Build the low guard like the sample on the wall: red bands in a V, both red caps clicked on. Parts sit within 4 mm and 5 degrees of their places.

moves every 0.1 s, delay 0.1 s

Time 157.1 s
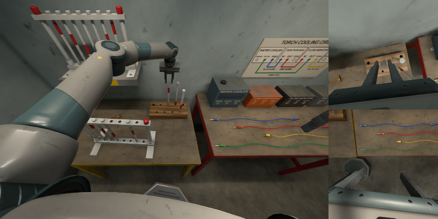C550 R646590297500600500599500486128e664529213 L510630426501597525600501494034e451547349

hold
L499500498500500499466
hold
hold
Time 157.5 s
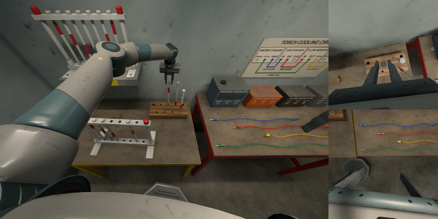C550 R646590297500600500599500486128e664529213 L510630426501597525600500494021e451548349

hold
hold
L499499499
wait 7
L499493499
L499485499
L499470499500500500500e506482499
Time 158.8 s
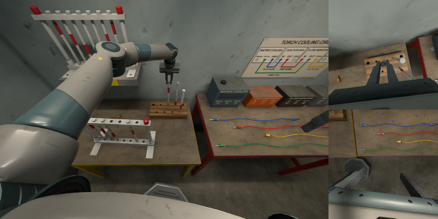C550 R646590297500600500599500486128e664529213 L510630426501597525600500494020e451548349

L499456498e504475498
L497442495
L493434490
L486433482
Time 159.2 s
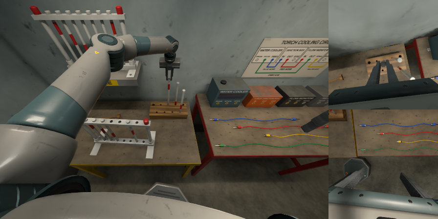C550 R646590297500600500599500486128e664530213 L510620426501597525600500494020e450541348

L479436472
L473441463
L470444457500499500500
L469447452
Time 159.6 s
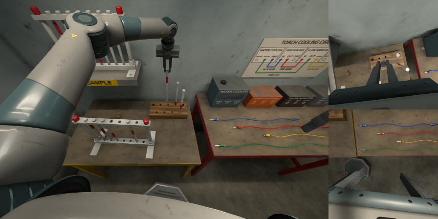C550 R646590297500600500599500486128e664530213 L505600420501597525600500494020e439527346

L469449450499499500500e454461482
L469451447e455463479
L468454446e455466477
L468457444499499500500e456470476
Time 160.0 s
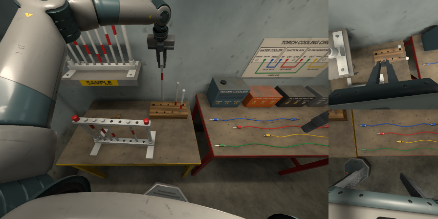C550 R646590297500600500599500486128e664530213 L496584405501597526600500495020e424514341

L467459443e457472475
L468459442e459474473
L469459442e461476472
L470457443e464477471
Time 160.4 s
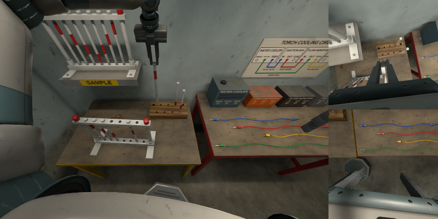C550 R646590297500600500599500486128e664530214 L487571388501597526600500496020e409504333

L471456443e466478470
L471458442e466479469
L470462440499500500500e466482468
L469471437e464487468
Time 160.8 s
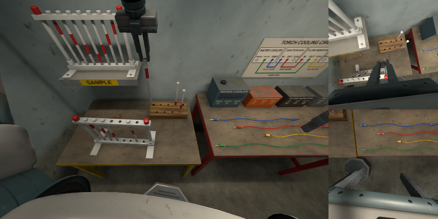C550 R646590297500600500599500486128e664530214 L478558371501597526600500496020e397497323

L468480434499501500500e463492468
L469489434e463496469
L470496438499501500500e465500471
L475504449499501500500e472503478
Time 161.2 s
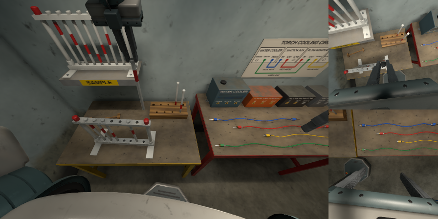C550 R646590297500600500599500486128e664529214 L469550352501597526600500495020e386493313

L481509461e479505485
L488513476e487506494
L494514487e493506499
L498511495
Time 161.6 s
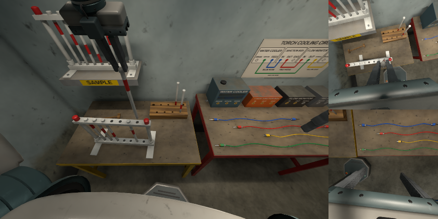C550 R646590297500600500599500486128e665529214 L462552338501597525600500494020e378494307

hold
hold
hold
L498499498
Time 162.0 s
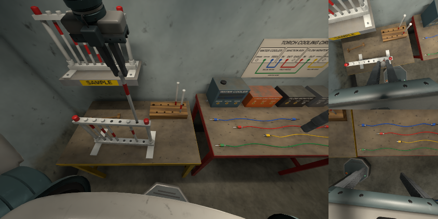C550 R646590297500600500599500486128e664529214 L462555337501597525600500494020e377495307

hold
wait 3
L498500499
L497501499
L497503499
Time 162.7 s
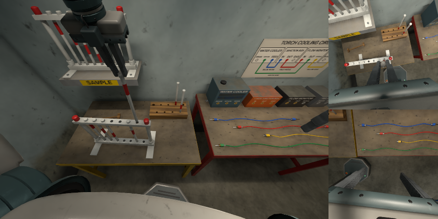C550 R646590297500600500599500486128e664529214 L462556337501597525600500494020e377495307

L498505499
L498506499
L498507499
L498507499
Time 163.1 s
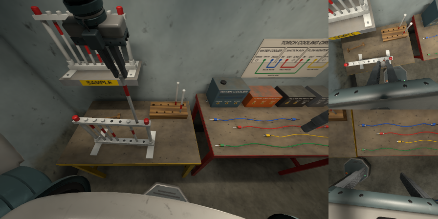C550 R646590297500600500599500486128e664529214 L461557337501597525600500494020e377496307

L499507498
L499506498
L499506498
hold
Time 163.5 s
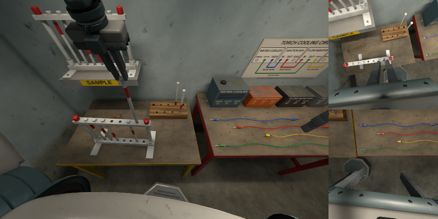C550 R646590297500600500599500486128e664529214 L461560337501597525600500494020e376497308

hold
hold
hold
L499505499
L499513499
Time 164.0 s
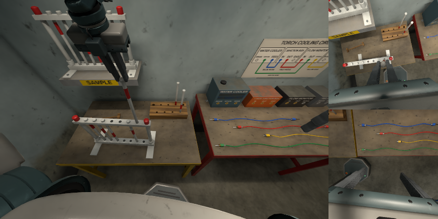C550 R646590297500600500599500486128e664529214 L461561337501597525600500494020e376498308

L499528499e500510508
L499543499e500515512
L499556500e500521516
L499566499e503528521
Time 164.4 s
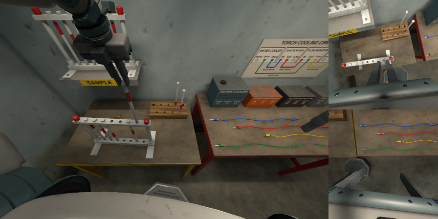C550 R646590297500600500599500486128e664529214 L462568337501597525600500494020e376500310

L499571499e505532524
L500574498e506535526
L500574498e508538527
L499574498e508541526
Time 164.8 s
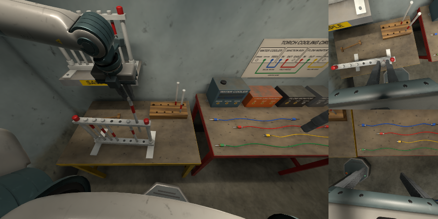C550 R646590297500600500599500486128e664529214 L462589338501597525600500495020e377509317

L499569498e508541524
L499562497e508539521
L499548498e507531516
L499534498
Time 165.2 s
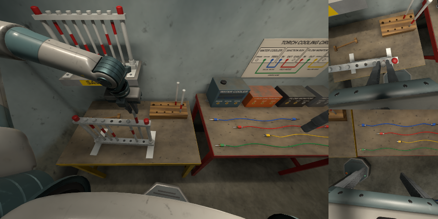C550 R646590297500600500599500486128e664529214 L462612338501597525600500494020e380522325

L499519498
hold
hold
hold
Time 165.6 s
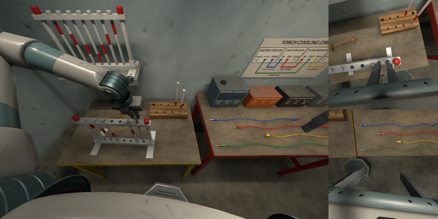C550 R646590297500600500599500486128e664529214 L462621337501597525600500494020e381528327

hold
L499500499
L499502499
L499504499501500500500
L499505499
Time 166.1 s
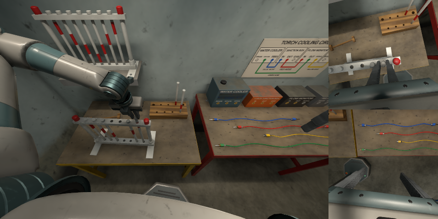C550 R646590297500600500599500486128e664529214 L462621337501597525600500494020e381528328

L499506499
L499507498
L499507498
L499507499
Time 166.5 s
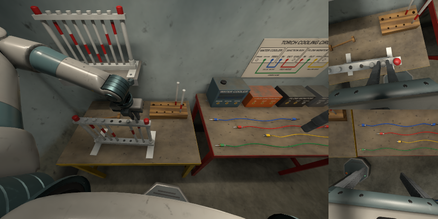C550 R646590297500600500599500486128e664529214 L462623337501597525600500494020e381529328

L499507499
L499507499
L499506499
hold
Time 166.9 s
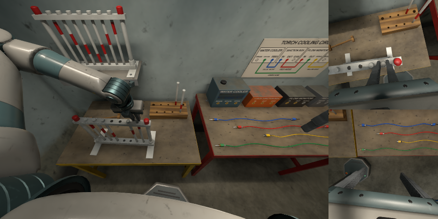C550 R646590297500600500599500486128e664529214 L462626337501597525600500494020e382531329

hold
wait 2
L499503498
L499507498
L499510498
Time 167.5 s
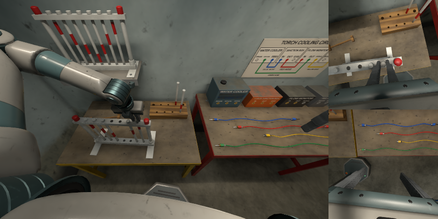C550 R646590297500600500599500486128e664529214 L462627337501597525600500494020e382532329

L499511499
L499508499
hold
hold
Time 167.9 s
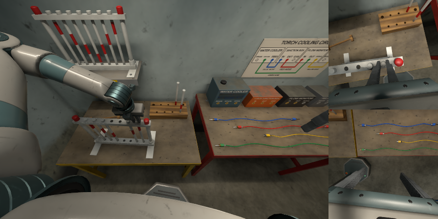C550 R646590297500600500599500486128e664529214 L462630337501597525600500494020e382535330

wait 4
L499500499
hold
hold
L499501499500500500516
hold
L499500500
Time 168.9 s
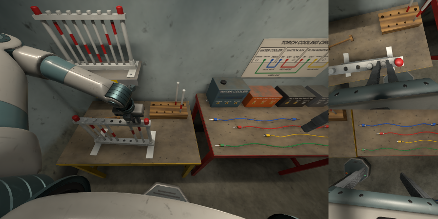C550 R646590297500600500599500486128e664529214 L462631337501597525600500494036e382536331

hold
hold
L499499499
hold
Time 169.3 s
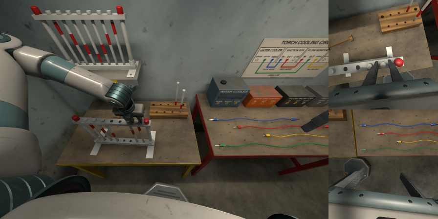C550 R646590297500600500599500486128e664529214 L462631337501597525600500494036e382536330

hold
L499493499e501492499
L500486500
L502473503499500500500
L507463508
L518460520497499500500
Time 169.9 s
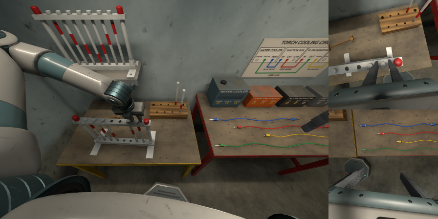C550 R646590297500600500599500486128e664529214 L462628337501597525600500494036e383532330

L529462532495499500503
L540469543493498500500e539475516
L547476549492498500500
L551483551493499500500
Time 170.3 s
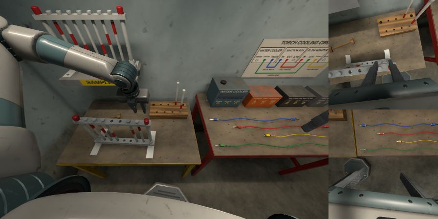C550 R646589297500600500599500486128e665529214 L470616346500598521600501495039e389524332

L554487550494499500500
L555491549495500500500
L556493549495500499503
L556495549495500499500e564509521
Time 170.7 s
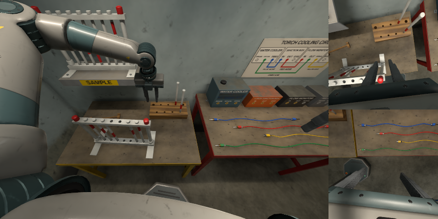C550 R646590297500600500599500485128e664529214 L486612362499599513600501497039e405522339

L556495549495500499500
L557495549495500499500
L557495549496501500500
L557498548496501500500
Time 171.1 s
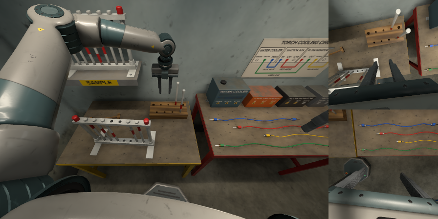C550 R646590297500600500599500486128e664529214 L504610377500600506600501497042e425525345

L557503547497501500500
L555512544498501499500
L552520541499501499500
L544526534
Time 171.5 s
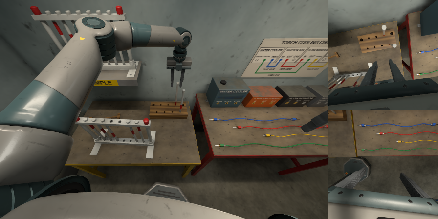C550 R646590297500600500599500485128e664529214 L522611392500600501600500496042e450532347

L536529527501501500500
L523527518
L511523510
L503516504
